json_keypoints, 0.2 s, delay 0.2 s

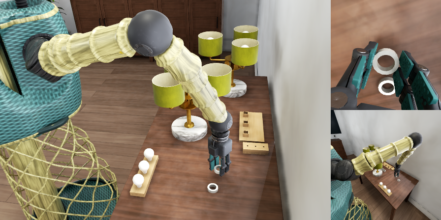R 566 -607 53, 1 0 -100, 28 -96 0, 38. Base. Camera 0 -1370 937, 35 77 -53, 89 -46 -7
{"arm": {"points": [565.4, -607.4, 173.2, 557.9, -578.8, 53.3, 574.1, -634.8, 53.1]}, "base": [0.0, 0.0, 0.000]}

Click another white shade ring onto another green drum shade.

{"arm": {"points": [565.4, -606.9, 180.2, 559.1, -583.5, 60.3, 572.3, -629.4, 60.1]}, "base": [0.1, 0.0, 0.000]}
